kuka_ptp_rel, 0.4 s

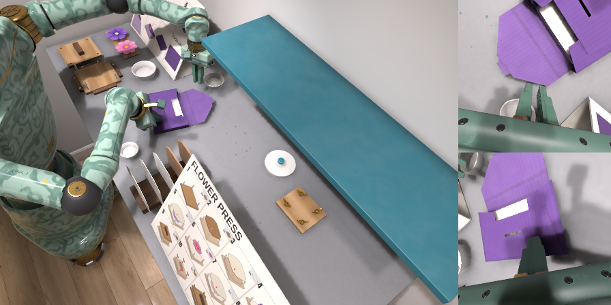R joints 94 16 -86 104 -142 79 54, 527 74 42, 31 43 -85, 29 -89 -34, 0. L joints 109 34 -96 61 -104 99 -125, 660 238 70, -1 -22 -98, -85 51 -11, 10. Torso joints 189. Base. Camera 729 -615 870, 4 55 -83, 100 -1 5

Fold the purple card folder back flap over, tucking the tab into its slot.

L: PTP_REL {A1 -2.63, A2 -2.53, A3 4.00, A4 -2.65, A5 0.25, A6 -3.53, A7 25.04}
L: GRIP(36.2)
